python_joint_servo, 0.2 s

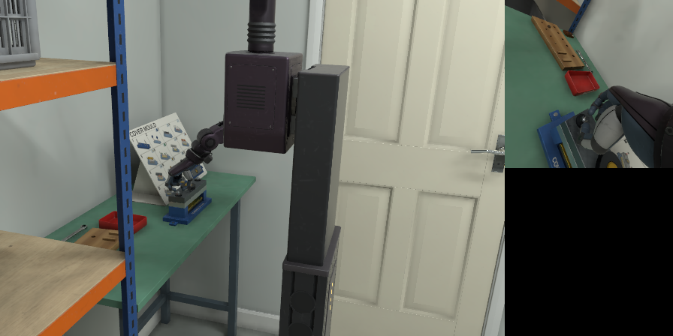R joints 7 71 -43 107 53 -28 8, 391 -287 103, 0 0 -100, 88 48 0, 8, tips 15 25 90, 15 54 91, 6 36 61, -8 33 54, -18 32 47. Torso joints 811. Base. Camera -247 1107 663, 25 -92 -30, -96 -28 4
arm.servo_j([0.124, 1.236, -0.747, 1.872, 0.920, -0.489, 0.147])
arm.gripper.move(0.008)
arm.move_thumb(0.015, 0.025, 0.090)
arm.move_index(0.015, 0.054, 0.091)
arm.move_middle(0.006, 0.036, 0.061)
arm.move_ring(-0.008, 0.033, 0.054)
arm.move_little(-0.018, 0.032, 0.047)
torso.move(0.811)
base.move(0.000, 0.000, 0.000)

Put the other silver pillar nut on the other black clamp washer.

arm.servo_j([0.139, 1.198, -0.724, 1.918, 0.856, -0.570, 0.210])
arm.gripper.move(0.014)
arm.move_thumb(0.014, 0.021, 0.090)
arm.move_index(0.014, 0.058, 0.091)
arm.move_middle(0.006, 0.036, 0.062)
arm.move_ring(-0.008, 0.033, 0.055)
arm.move_little(-0.018, 0.032, 0.048)
